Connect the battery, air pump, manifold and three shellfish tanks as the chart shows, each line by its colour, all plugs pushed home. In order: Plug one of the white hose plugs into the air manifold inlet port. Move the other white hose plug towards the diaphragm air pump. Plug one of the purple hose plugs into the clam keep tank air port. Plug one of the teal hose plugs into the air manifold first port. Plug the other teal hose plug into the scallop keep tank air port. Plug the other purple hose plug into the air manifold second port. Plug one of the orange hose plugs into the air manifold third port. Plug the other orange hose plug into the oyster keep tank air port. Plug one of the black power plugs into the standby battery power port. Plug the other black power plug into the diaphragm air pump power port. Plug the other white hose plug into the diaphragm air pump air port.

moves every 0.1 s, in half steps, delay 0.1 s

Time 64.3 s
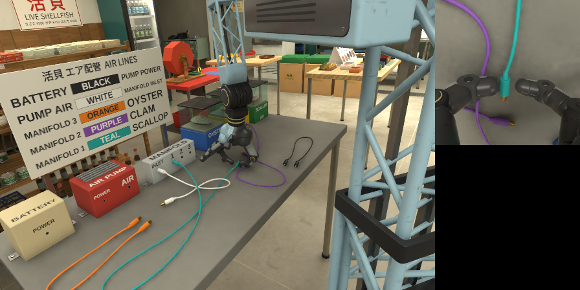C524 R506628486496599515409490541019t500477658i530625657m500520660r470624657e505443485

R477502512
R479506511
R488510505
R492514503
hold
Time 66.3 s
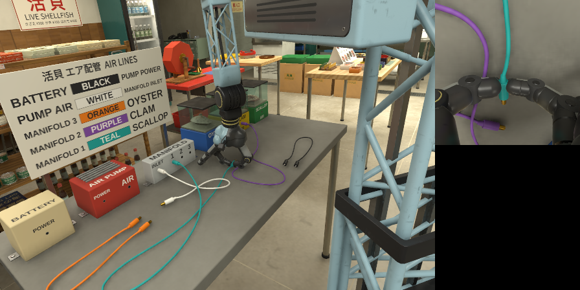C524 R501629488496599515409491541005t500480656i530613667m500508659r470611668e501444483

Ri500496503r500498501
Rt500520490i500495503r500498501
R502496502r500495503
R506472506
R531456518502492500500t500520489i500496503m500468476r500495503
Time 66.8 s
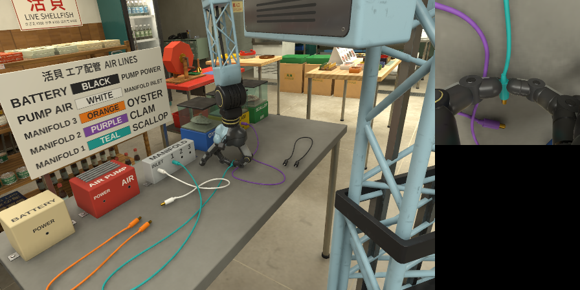C524 R501628488496599515409490541004t500481656i530607671m500509660r470606671e502444483

R568452533500480500500i500495502m500468475r500496502
R597460545500472502500i500497502
R608468556498470502500t500520488i500500499r500497501
R606474566498468500500i500498501r500497501
R601480571498466498500i500498501r500496502
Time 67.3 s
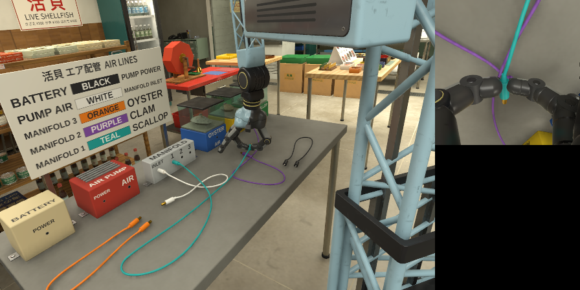C524 R522617499493599513403490521004t500481657i530603673m500509660r470601674e522433492

R597484579500468498500i500496502r500495502
R592488587500468498500
R588490590500468498500
R586490594500468498500i500498501
R583490596500468496500
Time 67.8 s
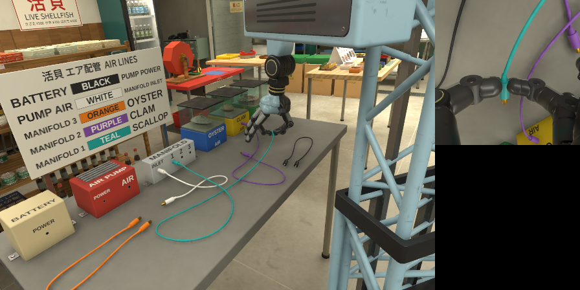C524 R547613521491599510401492490004t500481657i530599675m500509660r470595676e555429502

R581492596500468496500
R577494600500468496500
R575496604502468496500e628536499
R569496607504466496500e613544496
R558498610504464496500e597554495
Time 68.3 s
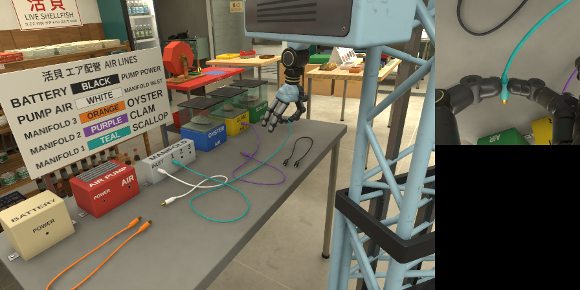C524 R569612551493599508410497457004t500481657i530598675m500509660r470595676e597437503

R542498617504464494500e568566499
R521504622504464494500e536574503
R492508620507464492500e501576508
R462512614511464493500e467576516
R441518604511470493500
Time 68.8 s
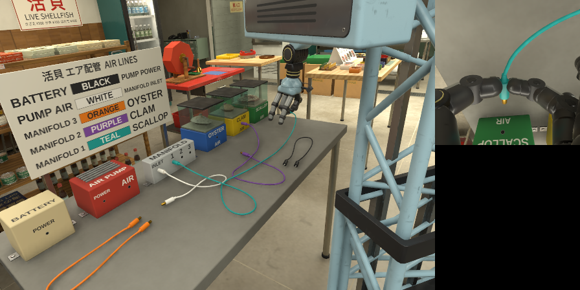C524 R573613579495600508427502431004t500481657i530598675m500509660r470595676e607452504

R429526595508478495500
R430530577506486494500
R444530552
R460520529
R479508511504500500500
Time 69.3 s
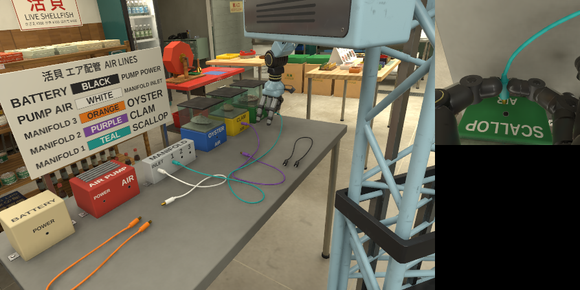C524 R559619599498599511439508421004t500481657i530598675m500509660r470595676e591475507

hold
R498500500
hold
R496500500
R494498502
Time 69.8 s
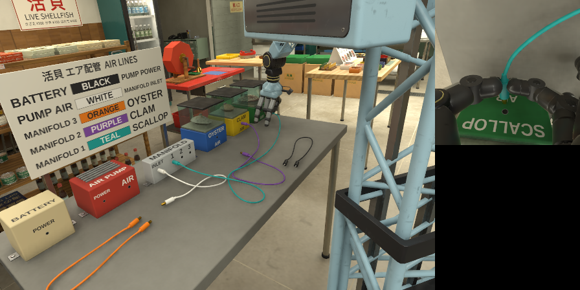C524 R557620600498599513439509421004t500481657i530598675m500509660r470595676e589477507

R492496503500504500500
R490498503
R492498501502504500500
R492498501502504502500
R492496503
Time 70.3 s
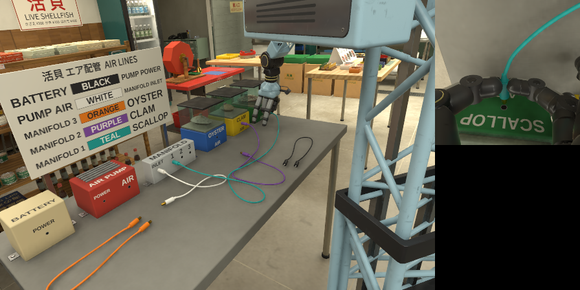C524 R555619601498599514436509423004t500481657i530598675m500509660r470595676e587476507

R492500503
R494502506
R494502506504500504500
R496500506507500509500
R496498504511500511500
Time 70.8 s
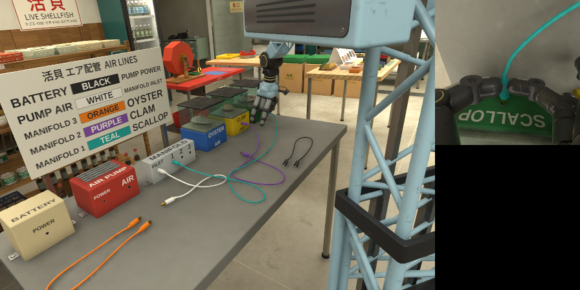C524 R553620602495599515436509424004t500481657i530598675m500509660r470595676e586477507

R496496504509498511500
R492492505505498508500
R492492505504500504500
hold
R494492504502500502500
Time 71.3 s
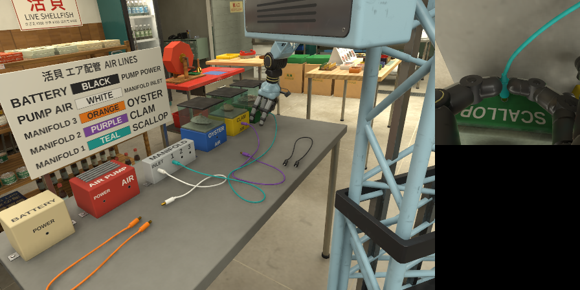C524 R552620603489597520436509424005t500481657i530598675m500509661r470595676e592475507

R494494504
hold
R492492503504498502500
R492490505508498505500
R489488507512500505500
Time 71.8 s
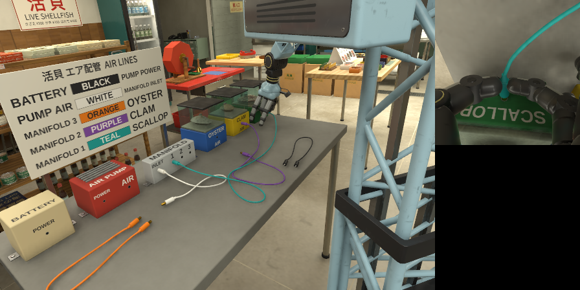C524 R552620603488597522436509424005t500481657i530598675m500509661r470595676e592475507

R485490509510500501500
R483490513i500499500m500467472
R483492513
R483492513
Ri500498501m500467473
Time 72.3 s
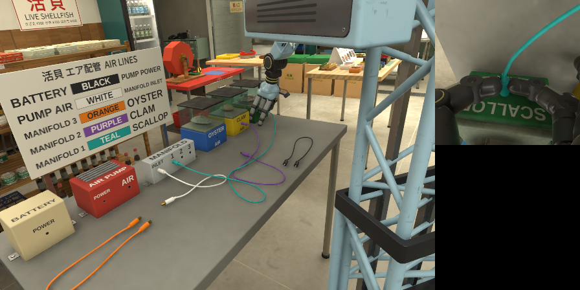C524 R551619604488596526436512424005t500481657i530596676m500510662r470595676e591474507

hold
R489492507502500500500
hold
hold
R494496504t500511494m500481488
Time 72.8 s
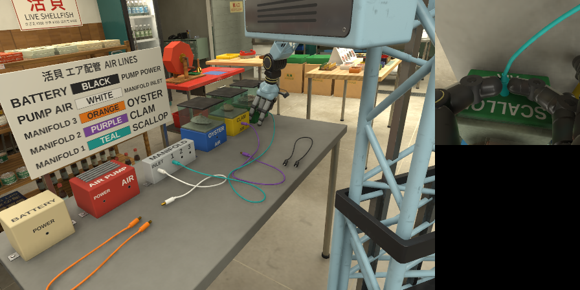C524 R550619604487596526436512424005t500481658i530595677m500509662r470595676e591474507

R498500500t500501500m500499500
Rt500499500m500501500
hold
R496502500t500499499
Rt500499500m500501500
R498502500t500495500i500502499m500505500r500502499
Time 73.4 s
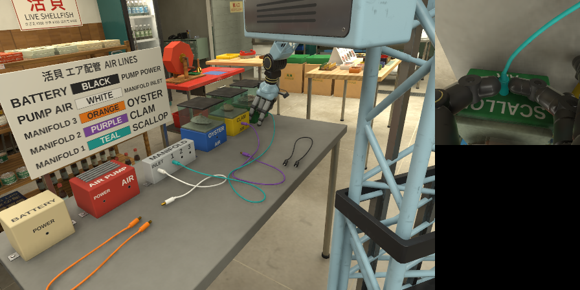C524 R550619604487595527436513424009t500479658i530595677m500511662r470595676e591474507

Rt500495500i500516491m500510499r500512493
Ri500519489m500507498r500522487
Rt500501500i500519488m500502499r500528481
R509488491t500499500i500515489m500502499r500521485
R518470475t500501500i500511491r500518487
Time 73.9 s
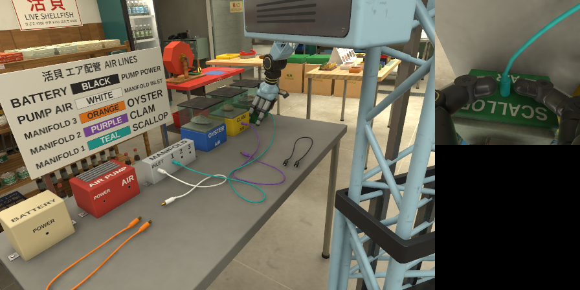C524 R550619605488595527436513425020t500475658i530614665m500518660r470609669e591474507

R533450454i500508494r500518486
R547438431t500502500i500505496r500520484
R528438410494498502500t500502500r500522481
R499448398492500501500r500505495
R464466387490502501500i500502498r500499500
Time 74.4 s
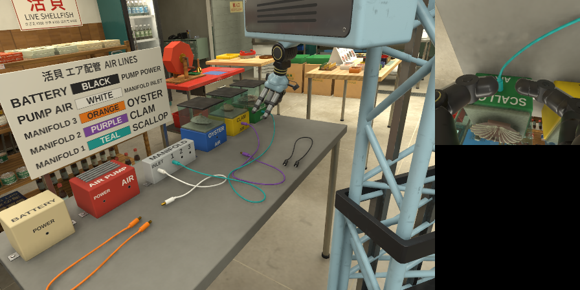C524 R557605586487596526435512425020t500477658i530622659m500520660r470627655e596445505

R446478384488504501500r500498502
R442488384486506501500
R442498386486506501500
R442504386486506501500r500502498
R440506385486506503500
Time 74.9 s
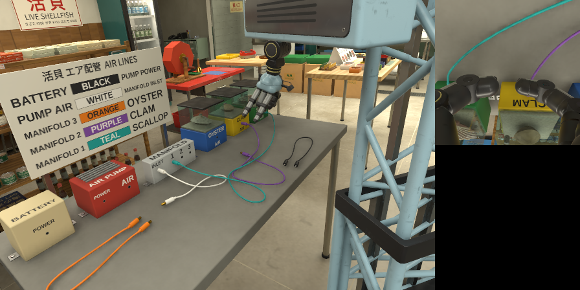C524 R545602559487597519431505427020t500477658i530623659m500520660r470623658e582430503

R440510383486506503500
R442514386486504501500r500503497
R442520388486504501500
R442524390488504501500
R445530392490504503500
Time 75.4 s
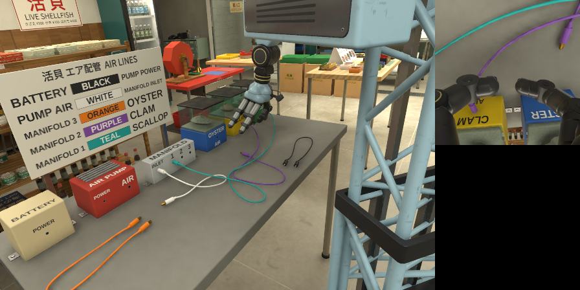C524 R529605529486599509428496431020t500477658i530623659m500520660r470622659e562425501

R447534398490504503500
R456530415492504501500
R468524436494502500500
R481514461
R493506483
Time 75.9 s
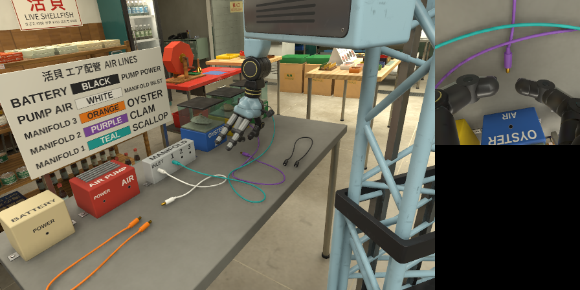C524 R517613506484599503426490434020t500477658i530623659m500520660r470622659e542429499

hold
hold
R500502500
R500514498500496500500
R502528498500490498500
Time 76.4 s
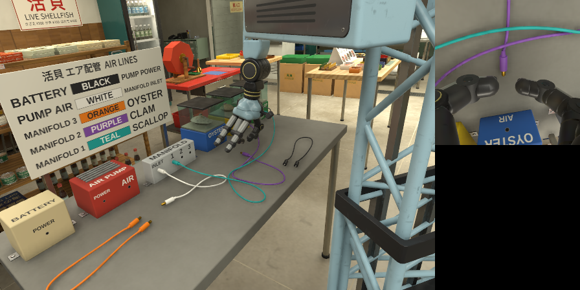C524 R517614506484599503426490434020t500477658i530623659m500520660r470622659e540429498

R502540496502484498500
R502546498504482498500
R502550496504486498500
R502546498502492498500
R502538500
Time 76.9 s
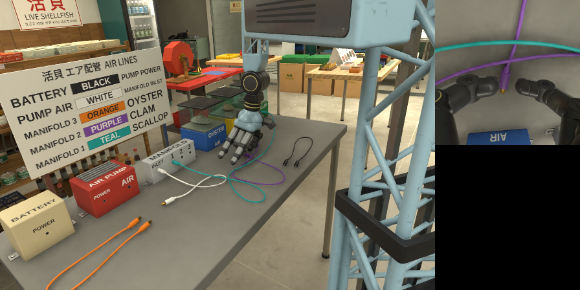C524 R518625505486599502435492424020t500477658i530623659m500520660r470622659e535439499

R502526500
R500512500
Rt500502502i500501499m500497500r500502498
R498508498t500503502m500495500
hold
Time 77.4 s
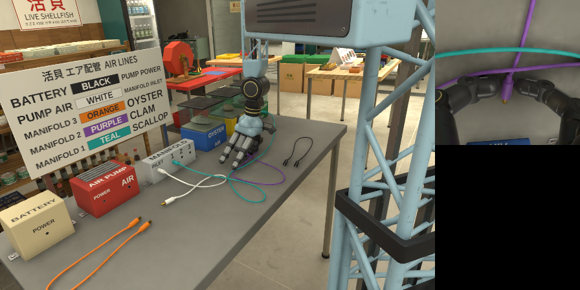C524 R518629505486599502436493424015t500480656i530624657m500518660r470622660e534444500

Rt500502502m500495500
Rt500502502m500495500
Rt500497502m500500501
Rt500505498i500499501m500488493r500501499
Rt500513494i500495504m500476485r500498502
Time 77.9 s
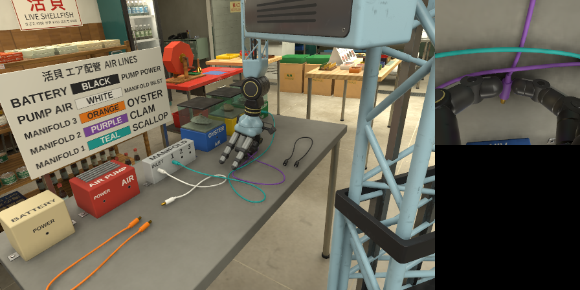C524 R518629505486599502436493424010t500482656i530624658m500514660r470621660e534444500

Rt500519489i500491507m500469477r500494505
Rt500519490m500471479r500492506
Ri500493506r500492506
Rt500519490i500492506m500471480r500493505
Rm500471479r500493504
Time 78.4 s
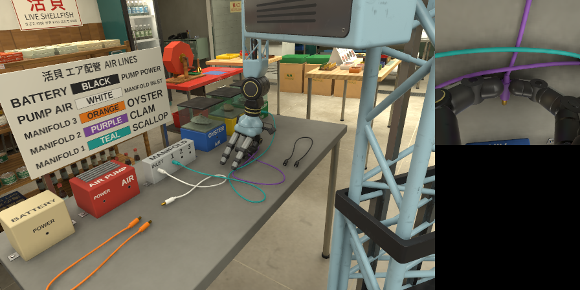C524 R518629505486599502436492424005t500483656i530623659m500511658r470612667e535445500

Rm500470479r500494504
Rt500519489r500495503
Ri500492506r500494503
R490502501r500496502
R474492506r500496502
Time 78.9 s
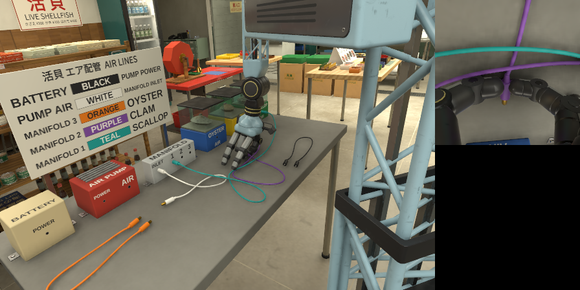C524 R518629505486599501435492424005t500483656i530622659m500511659r470603673e536445500

R455472507t500520488i500492506r500496502
R442446500500500500500i500492506m500469478
R429438483498498502500i500492505r500497501
R417452460494498504500i500492505r500497501
R408470441487496507500t500518489i500492505m500470479r500497501
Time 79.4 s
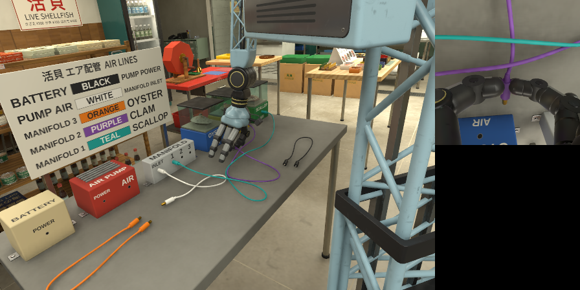C524 R501618502484599499436489424004t500484657i530609668m500512659r470597675e530434496

R408478433481496513500t500515491i500492505m500475483r500494502
R424484439479496517500t500512494i500492505m500479488r500493503
R447492450477498518500i500491504m500480488r500495502e613552546
R459496459475498520500t500514492i500491504m500477485r500499500e629568547
R462498463475498520500t500517490m500473481r500502499e629582541
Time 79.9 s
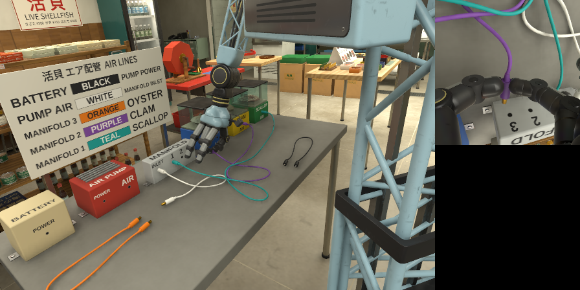C524 R483615487474595483440470425005t500483657i530597675m500512660r470590678e541439501

R454504469472498522500t500519488i500498501m500470478r500503499e620600533
R439516478470498524500t500520487m500469476r500503499e601622521
R438522492475498520500e563612512
R449522510487500513500e528578502
R467514520
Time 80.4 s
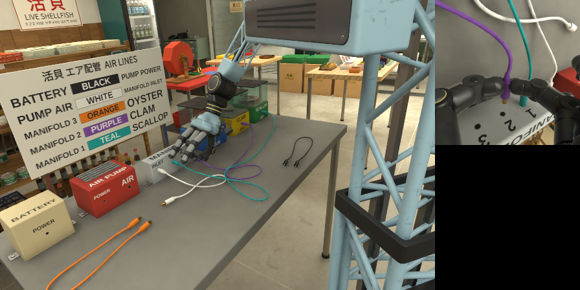C524 R469618480460583462449445434004t500484657i530594676m500512660r470593677e564463508

R487512509
hold
hold
hold
R500500502
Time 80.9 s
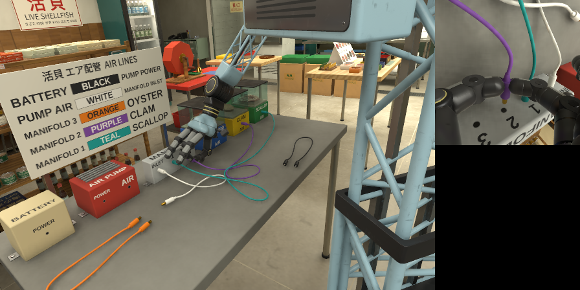C524 R466619482458583462449444434004t500484657i530594676m500512660r470594677e565468508

R498500504498498502500
R496500506494496504500
R493502508492496505500
R493502510492496505500
R493500510492496505500
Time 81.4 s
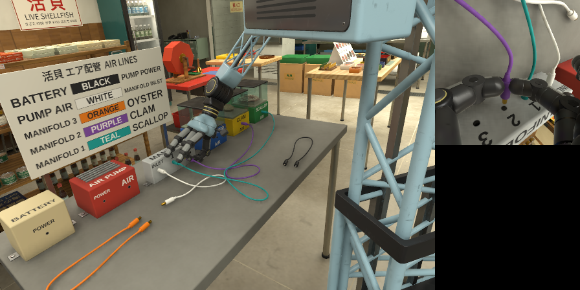C524 R465620483457580457453440436004t500484657i530594676m500512660r470594677e568473508

R493500508492496505500
R493500508
R494500506498500502500
R492498505
R494500506
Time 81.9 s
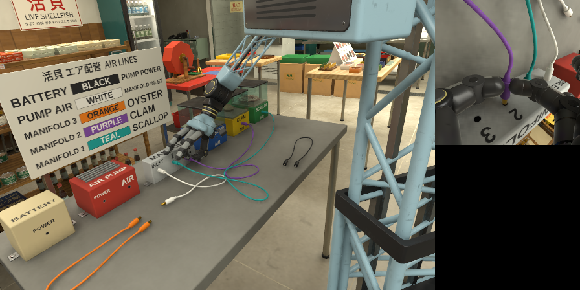C524 R463620485456576452456435438004t500484657i530594676m500512660r470594677e571479507

R494500506
R492500505502502500500
R491500507502504502500
R493498508502504504500
R493498508
